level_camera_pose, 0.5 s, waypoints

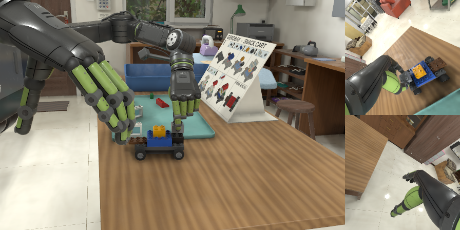R -110 134 365, 1 100 0, 100 -1 -4, 96, tips 15 -12 123, 21 106 124, 4 106 125, -13 107 122, -28 104 102. L 19 296 838, 0 100 0, -8 0 100, 16, tips 15 -24 124, 15 -65 126, 7 -45 63, -10 -43 56, -22 -42 51. Base. Camera 1180, 1 31 95, 100 -2 0
R473534341501600500600499496096t500500500i500500500m500500500r500500500l500500500 L505574460500600500492500600016t500500500i500500500m500500500r500500500l500500500 B500500500

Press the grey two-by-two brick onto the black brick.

R473534341500600500600500496096 L505574460500600500491500600000t502483495i503517495r500501500l501500500 B500500499
